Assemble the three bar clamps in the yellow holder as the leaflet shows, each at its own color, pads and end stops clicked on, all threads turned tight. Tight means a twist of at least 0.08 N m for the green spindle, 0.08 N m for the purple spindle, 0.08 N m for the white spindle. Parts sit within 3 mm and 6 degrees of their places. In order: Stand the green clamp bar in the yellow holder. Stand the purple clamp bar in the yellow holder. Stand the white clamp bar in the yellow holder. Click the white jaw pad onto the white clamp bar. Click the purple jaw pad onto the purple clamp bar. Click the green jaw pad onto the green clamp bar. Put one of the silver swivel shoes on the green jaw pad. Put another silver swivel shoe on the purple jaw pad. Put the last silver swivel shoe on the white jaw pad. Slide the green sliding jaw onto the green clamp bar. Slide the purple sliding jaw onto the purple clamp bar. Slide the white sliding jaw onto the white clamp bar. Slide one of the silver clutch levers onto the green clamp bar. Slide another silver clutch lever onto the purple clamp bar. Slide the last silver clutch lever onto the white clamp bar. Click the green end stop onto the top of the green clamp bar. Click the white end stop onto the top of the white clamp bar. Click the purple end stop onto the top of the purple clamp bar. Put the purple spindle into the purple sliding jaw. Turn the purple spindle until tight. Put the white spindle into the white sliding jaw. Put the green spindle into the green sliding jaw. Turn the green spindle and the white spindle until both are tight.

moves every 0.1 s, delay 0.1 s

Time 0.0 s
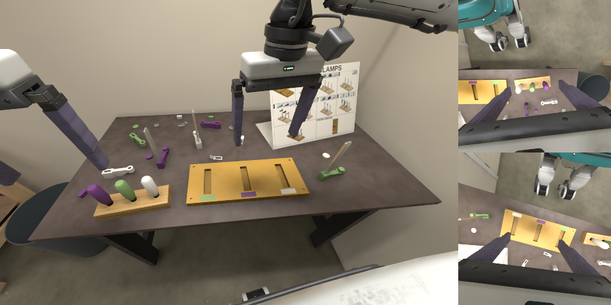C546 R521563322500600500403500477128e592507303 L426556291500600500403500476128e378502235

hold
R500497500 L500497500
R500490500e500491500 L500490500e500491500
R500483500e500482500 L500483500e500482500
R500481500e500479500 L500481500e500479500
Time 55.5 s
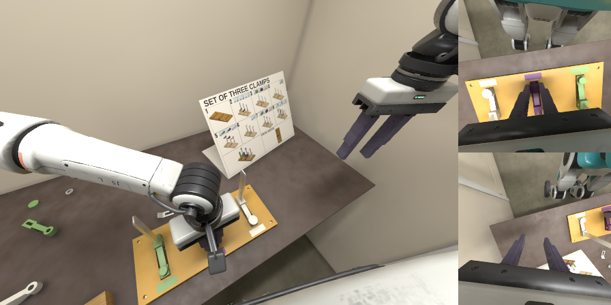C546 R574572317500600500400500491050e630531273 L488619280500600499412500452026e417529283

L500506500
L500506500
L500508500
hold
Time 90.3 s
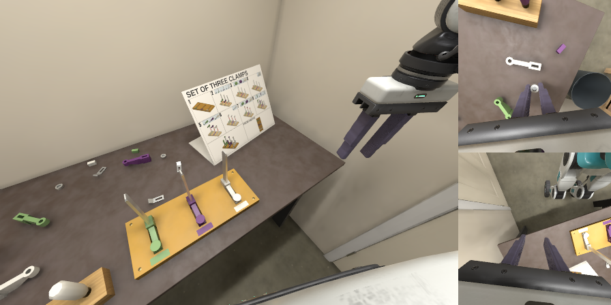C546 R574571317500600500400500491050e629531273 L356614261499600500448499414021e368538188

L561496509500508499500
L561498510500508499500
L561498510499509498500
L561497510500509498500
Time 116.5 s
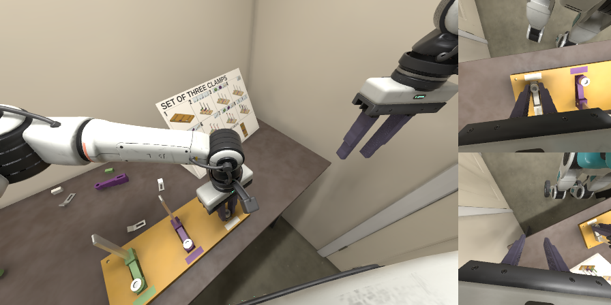C546 R574572317500600500400500491050e629531273 L497618299500600500423500436035e425536286

hold
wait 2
L500488500
L499474500500500500513
L496460499
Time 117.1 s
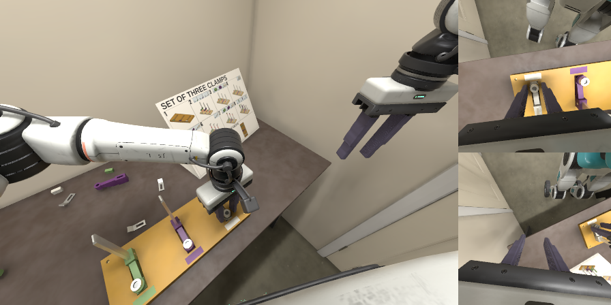C546 R574572317500600500400499491050e629531273 L498616299500600500423500436037e425535286

L493450498500499500500e490470494
L486445497500498500500
L477445496499497500500
L465452493499495500500
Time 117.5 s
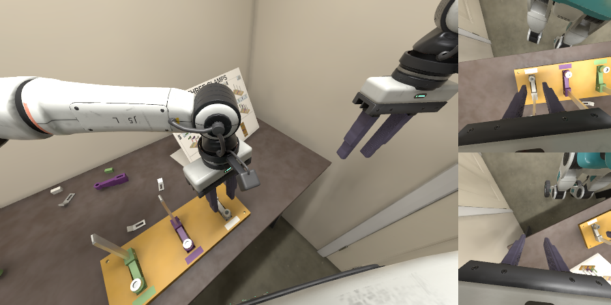C546 R574571317499600500400499491050e629531273 L494595299500600500425500434050e420523284

L455461490499493500500
L447475489499492501500
L442487488499491501500
L439494487499491501500e449502462
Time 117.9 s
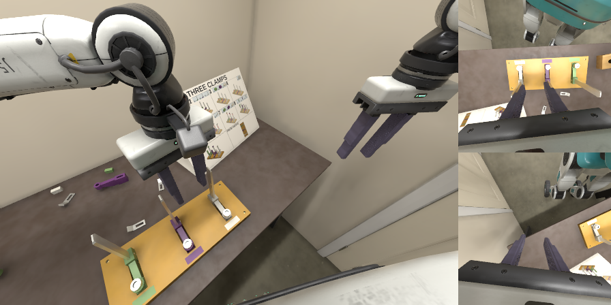C546 R574571317499600500400499491050e629531273 L475578295501600500431500427050e403515274

L437498487500491501500e452505457
L438501487499491501500e456509454
L438503486499491501500
L438505486499491501500
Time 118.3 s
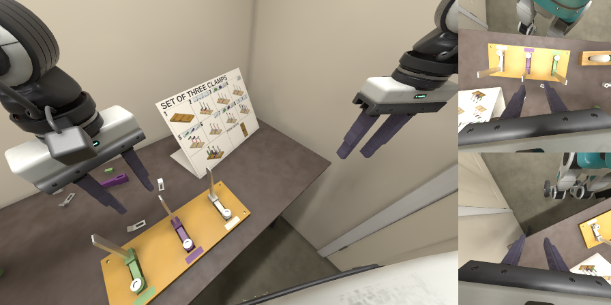C546 R574571317499600500400499491050e629531273 L448576289501600500442501419050e381518254

L438507487499491501500
L438509487499490501500
L438511487499490501500
L438513487499491501500
